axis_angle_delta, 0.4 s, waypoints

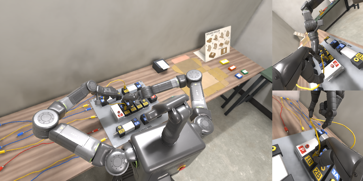R 428 14 894, -11 20 -97, 78 63 4, 8, tips 15 35 124, 25 58 126, 7 58 125, -10 43 56, -22 42 51. L 437 101 990, 0 -19 -98, 2 98 -19, 44, tips 15 -6 120, 15 -87 121, 6 -43 74, -10 -40 66, -21 -39 60. Base. Camera -171 291 1863, 56 -32 -76, -39 -92 10

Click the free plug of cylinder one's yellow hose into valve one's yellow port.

right position: 0.0 0.1 0.2; rotation: -0.61 0.77 -0.16 0.3; gripper: 0.0; thumb: 0.2 1.5 -0.5; index: -0.3 -0.9 -0.3; middle: -0.1 -0.7 -0.3; ring: 0.0 0.0 0.0; little: 0.0 0.0 0.0
left position: 0.1 0.0 0.0; gripper: 4.4; thumb: 0.0 0.0 0.0; index: 0.0 0.0 0.0; middle: 0.0 0.0 0.0; ring: 0.0 0.0 0.0; little: 0.0 0.0 0.0
base: 0.0 0.0 0.0
